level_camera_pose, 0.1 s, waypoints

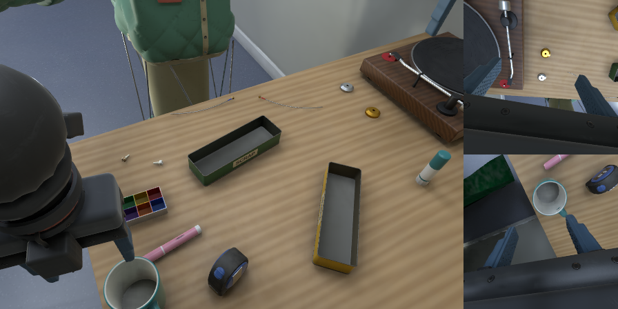R -148 359 134, 0 100 0, 95 0 30, 72. L 442 299 576, 0 100 0, -94 0 -33, 110. Camera 576, 3 78 63, 100 -3 0
R463590284500600500595500530072 L611575394500600500406500467110

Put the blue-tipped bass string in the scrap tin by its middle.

R467592299500600500599500512050
